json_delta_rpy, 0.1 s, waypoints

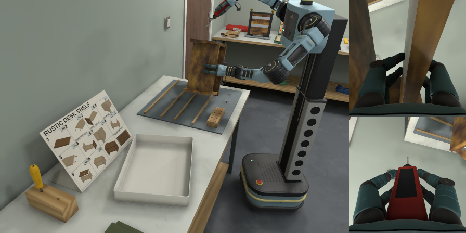R 465 -431 510, 73 -6 -68, 7 100 0, 35, tips 19 -27 129, 19 24 129, -19 25 130, -19 -24 130. L 562 -34 248, 91 -41 -2, 40 88 25, 8, tips 18 14 131, 19 -11 130, -19 -15 131, -19 10 130. Base. Camera 711 1585 869, 2 -86 -52, -100 -3 1

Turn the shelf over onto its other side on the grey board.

{"right": {"position": {"x": -2.5, "y": -10.4, "z": 1.2}, "rotation": {"roll": -0.3, "pitch": -0.1, "yaw": -0.2}, "grip": 0.18, "thumb": {"thumb_x": 0.1, "thumb_y": 31.1, "thumb_z": -13.7}, "index": {"index_x": 0.0, "index_y": -44.0, "index_z": -28.0}, "middle": {"middle_x": 0.0, "middle_y": -44.9, "middle_z": -28.0}, "ring": {"ring_x": 1.0, "ring_y": 44.0, "ring_z": -28.0}}, "left": {"position": {"x": -1.4, "y": -4.8, "z": 11.9}, "rotation": {"roll": 8.2, "pitch": -4.7, "yaw": -0.4}, "grip": 0.00, "thumb": {"thumb_x": 1.0, "thumb_y": -38.0, "thumb_z": -26.0}, "index": {"index_x": 0.0, "index_y": 43.0, "index_z": -39.0}, "middle": {"middle_x": 0.0, "middle_y": 49.1, "middle_z": -43.0}, "ring": {"ring_x": 0.0, "ring_y": -42.9, "ring_z": -39.0}}, "base": {"forward": -0.4, "left": 0.4, "turn_left": 0.0}}
